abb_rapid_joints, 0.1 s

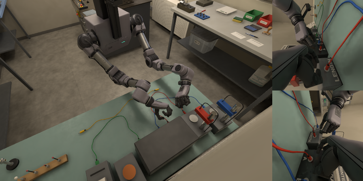R joints 40 -16 81 13 -62 -80, 742 -87 76, 74 -15 -66, 33 93 16, 9, tips 15 29 108, 22 63 110, 5 43 74, -11 40 66, -27 38 59. L joints 49 -8 69 41 -69 -102, 760 61 79, 78 -15 -61, 7 99 -15, 9, tips 15 -29 108, 22 -63 109, 5 -43 73, -11 -40 65, -27 -38 59. Torso joints 348. Base. Camera 939 -423 815, -52 34 -78, 60 80 -5
T_ROB_R: MoveAbsJ [40.1,-16.1,80.9,12.6,-62.0,-80.1], vmax, fine, tool0;
T_ROB_R: g_MoveTo 9.2;
T_ROB_R: Set_thumb [15.2,29.3,108.1];
T_ROB_R: Set_index [22.4,63.4,109.8];
T_ROB_R: Set_middle [5.0,43.4,73.9];
T_ROB_R: Set_ring [-11.3,39.8,65.5];
T_ROB_R: Set_little [-27.1,37.8,59.5];
T_ROB_L: MoveAbsJ [48.6,-8.4,68.9,40.6,-68.8,-102.3], vmax, fine, tool0;
T_ROB_L: g_MoveTo 8.8;
T_ROB_L: Set_thumb [15.2,-29.4,108.2];
T_ROB_L: Set_index [22.3,-63.0,109.5];
T_ROB_L: Set_middle [5.0,-43.4,73.3];
T_ROB_L: Set_ring [-11.3,-40.0,65.1];
T_ROB_L: Set_little [-27.1,-37.8,58.9];
Set_torso [347.8];
Set_base [0.0,0.0,0.0];

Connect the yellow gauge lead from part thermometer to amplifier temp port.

T_ROB_R: MoveAbsJ [38.9,-16.5,86.8,11.9,-66.8,-79.3], vmax, fine, tool0;
T_ROB_R: g_MoveTo 9.6;
T_ROB_R: Set_thumb [14.5,29.8,108.4];
T_ROB_R: Set_index [22.2,64.2,110.2];
T_ROB_R: Set_middle [5.0,43.3,73.3];
T_ROB_R: Set_ring [-11.5,39.8,65.6];
T_ROB_R: Set_little [-27.2,38.1,59.1];
T_ROB_L: MoveAbsJ [47.4,-7.6,74.2,40.4,-72.2,-99.8], vmax, fine, tool0;
T_ROB_L: g_MoveTo 9.2;
T_ROB_L: Set_thumb [15.1,-29.4,108.2];
T_ROB_L: Set_index [22.2,-63.2,109.6];
T_ROB_L: Set_middle [5.0,-43.4,74.3];
T_ROB_L: Set_ring [-11.3,-39.9,65.8];
T_ROB_L: Set_little [-27.2,-37.3,59.5];
